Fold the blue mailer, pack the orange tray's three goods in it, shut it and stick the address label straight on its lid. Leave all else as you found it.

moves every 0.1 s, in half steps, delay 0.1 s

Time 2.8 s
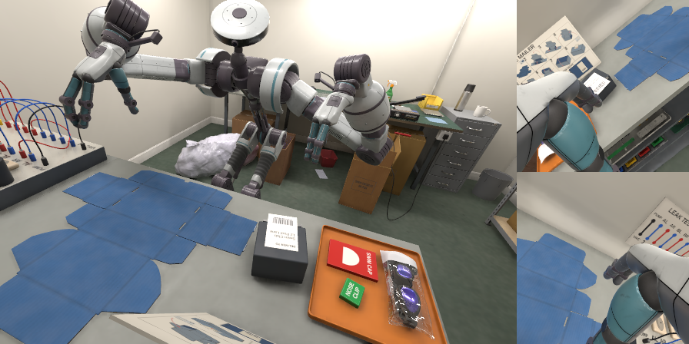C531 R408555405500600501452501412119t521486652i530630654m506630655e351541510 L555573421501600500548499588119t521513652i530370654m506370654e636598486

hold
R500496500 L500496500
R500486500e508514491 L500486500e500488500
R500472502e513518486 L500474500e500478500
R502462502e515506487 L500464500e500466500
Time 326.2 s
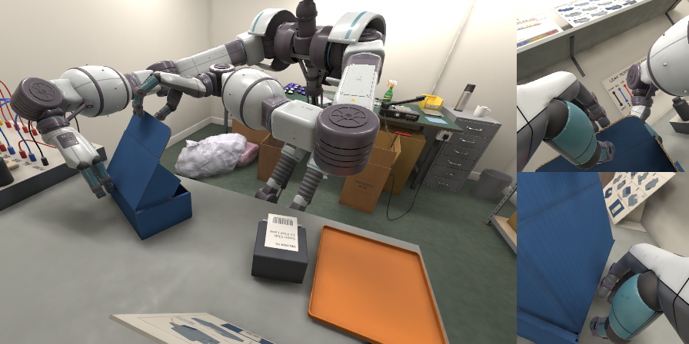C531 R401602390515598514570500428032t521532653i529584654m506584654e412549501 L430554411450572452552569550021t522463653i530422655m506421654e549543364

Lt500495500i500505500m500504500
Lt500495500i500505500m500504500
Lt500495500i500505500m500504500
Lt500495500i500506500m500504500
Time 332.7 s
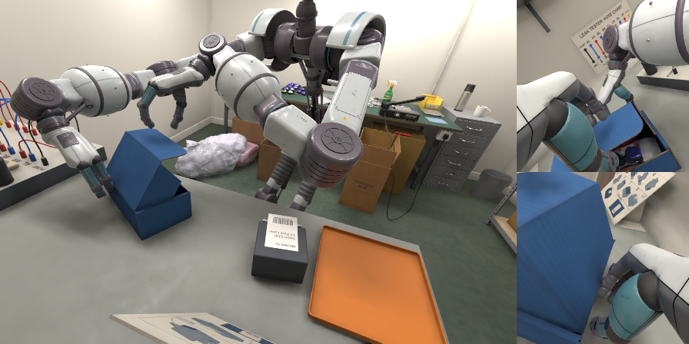C531 R401602390515598514570500428032t521532653i530584655m506584654e412549501 L436560417482597483570525567055t521479653i530404654m506404654e545555370

L436484436520500480500e467470503
L461492459513500488500
Ri501500500 L487496485
L500500498500498502500
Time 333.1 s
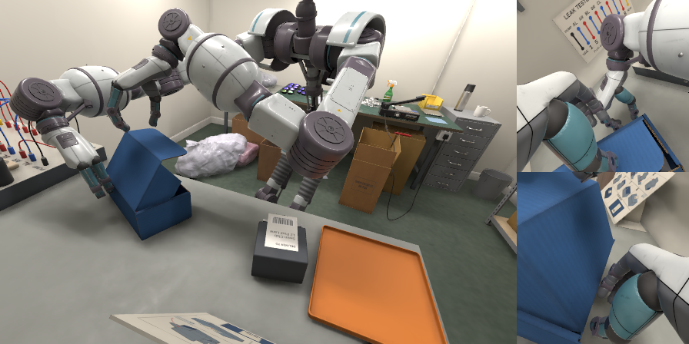C531 R401602390515598514570500428032t521532653i529584655m506584654e412549501 L425558407496600496572506569054t521479653i530404654m506404654e539550371

hold
hold
hold
hold
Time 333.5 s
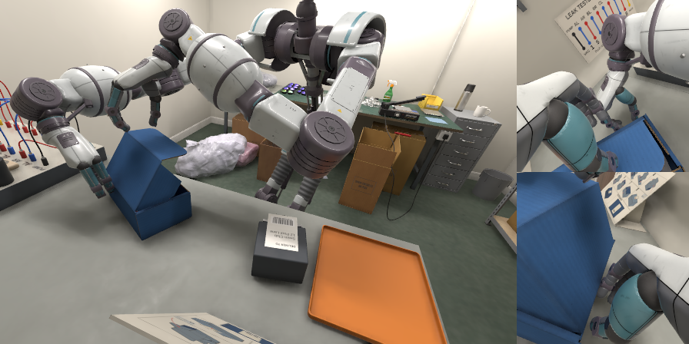C531 R401602390515598514570500428032t521532653i530584655m506584654e412549501 L425558407495600495572507569054t521479653i530404654m506404654e539550371

L498502500
hold
hold
L500502500
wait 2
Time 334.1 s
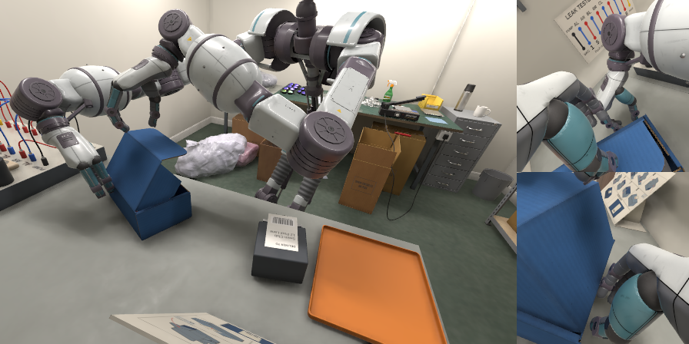C531 R401602390515598514570500428032t521532653i530584655m506584654e412549501 L425558407495600495572507570054t521479653i530404654m506404654e539550371

L500520502
L502538502500498500500
L503548505498498502500
L505542505493498507500
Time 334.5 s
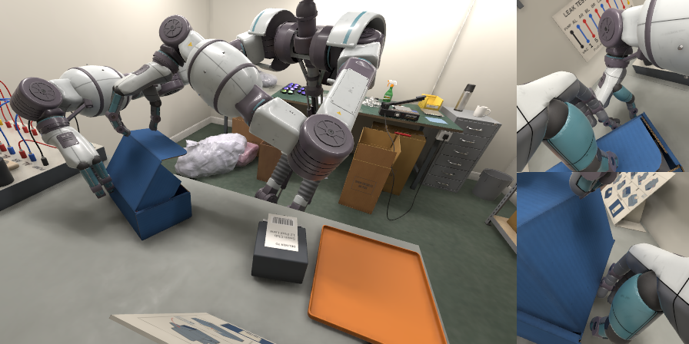C531 R401602390515598514570500428032t521532653i530584655m506584654e412549501 L425562407495600495571507570054t521479653i530404654m506404654e540552372

L505540505490498510500e523520499
L505540505489500512500
L503540505487500512500
L502542502487500512500
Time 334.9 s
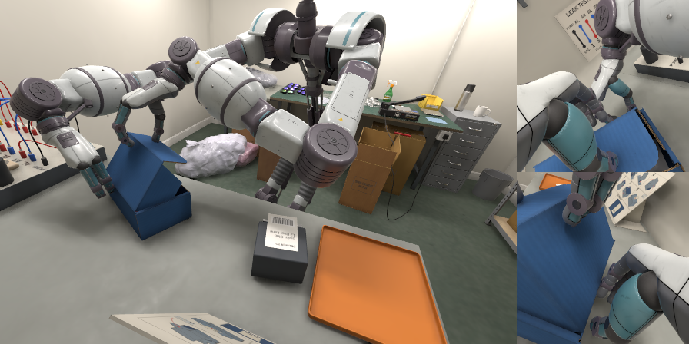C531 R401601390515598514570500428032t521532653i530584655m506584654e412549501 L426572408487598488570518570054t521479653i530404654m506404654e545558372

L500542500490500510500
L500542500490500510500
Ri500500499 L502542502487500512500e522520502
L505542505487500514500t501499500e524520501
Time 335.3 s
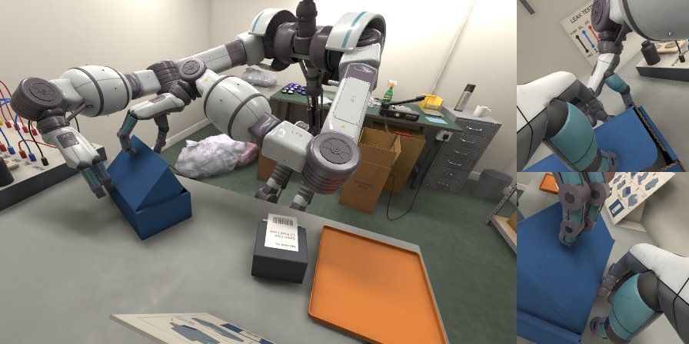C531 R401601390515598514570500428032t521532653i530584655m506584654e412549501 L426580408480596480568528568055t521480653i530404654m506404654e549563373

L511538508487500514500
L514536513487500512500
Ri499501500 L509524508i500501500
L504514503m500502500
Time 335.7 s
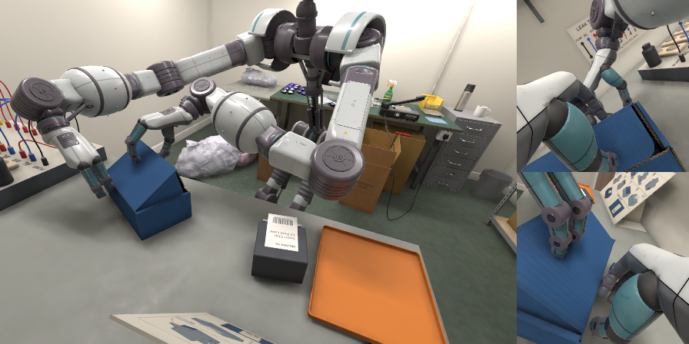C531 R401602390515598514570500428032t521532653i530584654m506584654e412549501 L427585409472592472565540565056t521480653i530403654m506403654e553567374

Ri500501501 Lt500497500m500502500
Ri500500501 Lt500494499i499505499m500504499
L498510500
Ri500499500 L495502495503500496500i500506500
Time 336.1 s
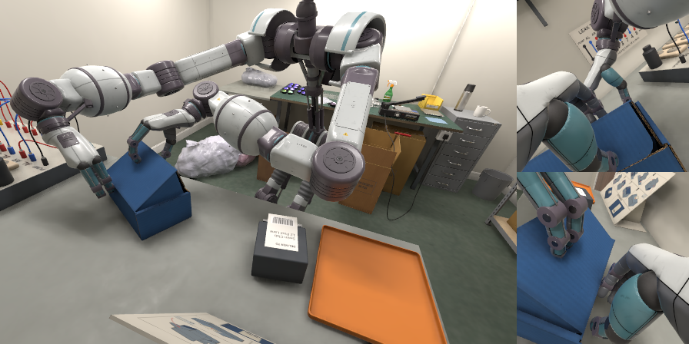C531 R401602390515598514570500428033t521532653i529585655m506584654e412549501 L428586410471591471564542564057t521479653i530401654m506401654e553568374

Ri501499500 L491494492505500495500
L488492487i500505500m500503500
L488492487503500496500i500502500
L493504493500500498500
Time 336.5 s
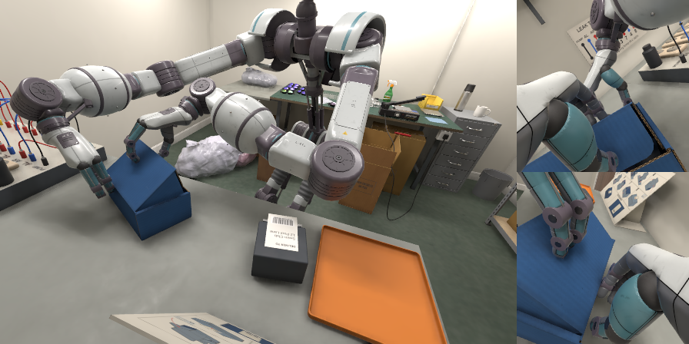C531 R401601390515598514570500428032t521532653i530584655m506584654e412549501 L426584408473592473565538565053t521479653i530406654m506405654e552566374

L498514498500500502500
L504522503497500504500e508506502
Ri500500499 L507522506497500504500
L503518505t501497500
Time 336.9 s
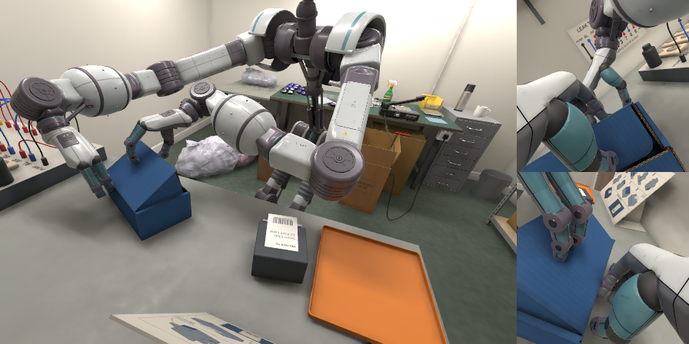C531 R401601390515598514569500428032t521532653i530584655m506584654e412549501 L427586409471591471565541565053t521478653i530405654m506404654e553567374

Li500501500
Lm500501500
Ri500499500 L498506498
Lt500498500
L502506502508500491500t500499500i500501500m500501500
L505506505515500485500t500501500i500499500m500499500
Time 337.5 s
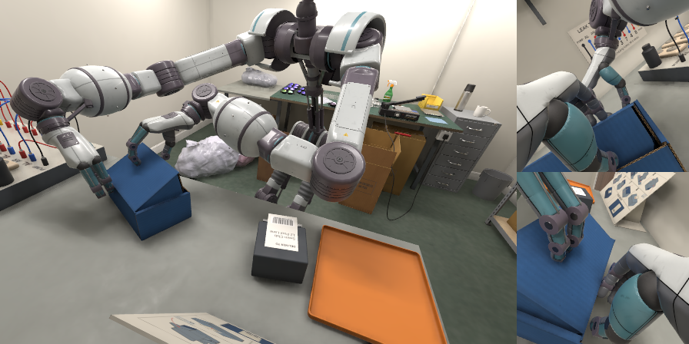C531 R401602390515598514569500428032t521532653i530584654m506584654e412549501 L427587409470591471564541564055t521479653i530404654m506403654e553568374

L507506507518500481500
Ri501500501 L508508510518500483500i500499500
L509516508513500486500t500502500i500499500m500501500
L509522508508500491500m500501500e500502502
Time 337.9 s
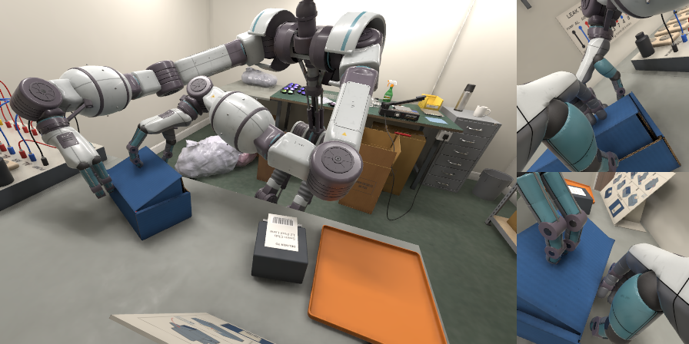C531 R401602390515598514570500428032t521532653i530584654m506584654e412549501 L429589411481596481568527568058t521480653i530402654m506400654e552568374

Ri499500500 L512508511505498495500t500501500e500498500
L515490515m500503500
L523484525
L529490530t500501500
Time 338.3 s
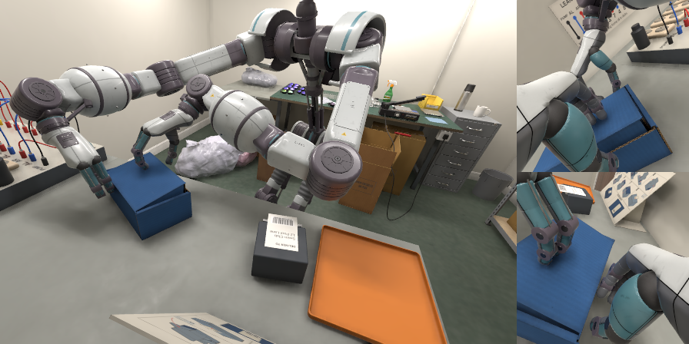C531 R401601390515598514570500428032t521532653i530584655m506584654e413548501 L431590414485598485569521569059t521481653i530402654m506401654e552567375

L520494520
hold
L500500500
hold
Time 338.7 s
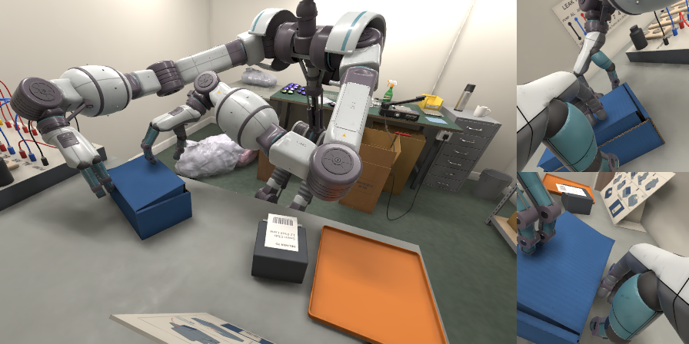C531 R401601390515598514570500428032t521532653i529584655m506584654e413548501 L436588418485598485569521569059t521482653i530402654m506402654e552569375

L500502500
L504516503500502500500
L507532506e513508498
L507534506
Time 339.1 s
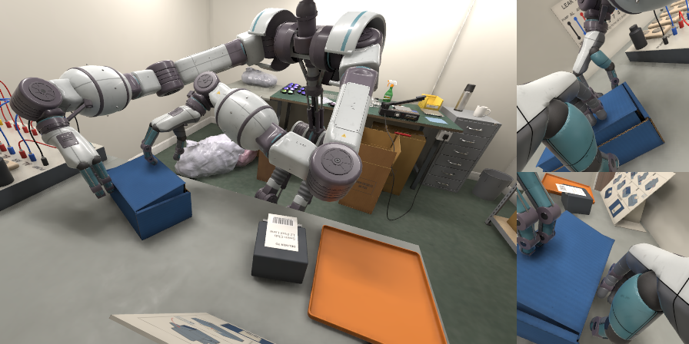C531 R401601390515598514570500428032t521532653i529584655m506584654e413548501 L436590418485598485569521569059t521482653i530402654m506402654e553569375

L504526503
L502520500
L502518500
L500512500m500502500
